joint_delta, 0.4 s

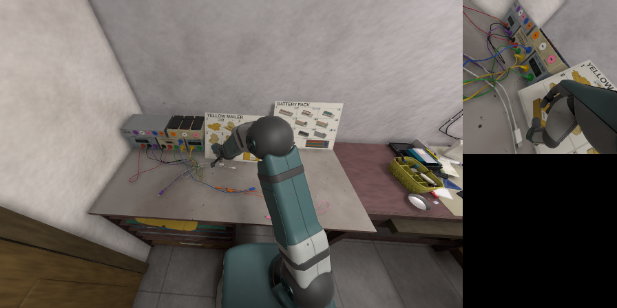R joints -26 38 107 -13 -9, 616 280 81, 21 0 -98, 83 53 18, 14, tips 18 27 106, 17 67 107, 6 43 74. Torso joints 625. Base. Camera 19 176 757, 68 3 -74, 4 -100 0

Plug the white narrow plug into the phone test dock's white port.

R588505549535646501t500500500i500499500m500501499 B500500500
